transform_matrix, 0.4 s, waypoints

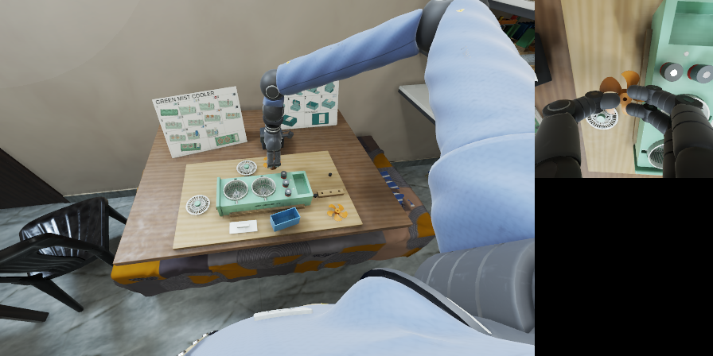R 754 -247 919, 2 0 -100, -98 18 -2, 9, tips 0 -17 158, 15 14 160, -15 14 161. Base. Head -18 50. Camera 131 -30 1586, 61 -19 -77, -30 -95 0
matrix: -0.182 -0.983 0.024 0.754 -0.983 0.182 -0.001 -0.247 -0.004 -0.024 -1.000 0.919; gripper: 0.009; thumb: 0.000 -0.017 0.158; index: 0.015 0.014 0.160; middle: -0.015 0.014 0.161
base: 0.000 0.000 0.000
head: -0.307 0.867

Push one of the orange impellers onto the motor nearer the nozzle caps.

matrix: -0.183 -0.983 0.027 0.678 -0.983 0.183 -0.003 -0.195 -0.002 -0.027 -1.000 0.930; gripper: 0.000; thumb: 0.000 -0.014 0.157; index: 0.015 0.010 0.158; middle: -0.015 0.010 0.158
head: -0.309 0.867
